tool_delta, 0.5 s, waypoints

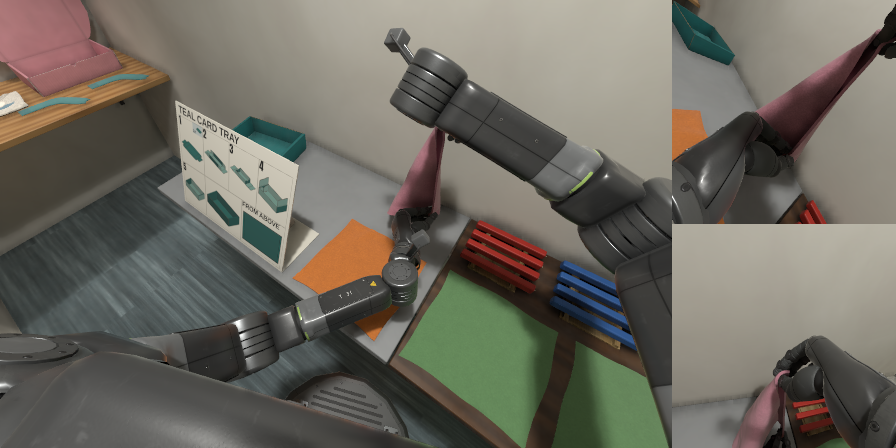R 210 307 478, 6 89 46, 89 -26 38, 0, tips 14 47 121, 25 54 125, 5 54 125, -13 48 122, -27 50 110. L 230 515 428, 83 17 54, 55 -1 -84, 0, tips 14 -39 125, 20 -51 126, 3 -49 125, -13 -47 122, -28 -49 109. Base. Head 14 52. Camera 1443, 0 79 61, 100 0 0

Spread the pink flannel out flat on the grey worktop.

R495504498501500498500t505524486i494482491m500491495l500500500 L504498491496495501500t506461480i498522489m501510495r500500500l500500500 B500500500
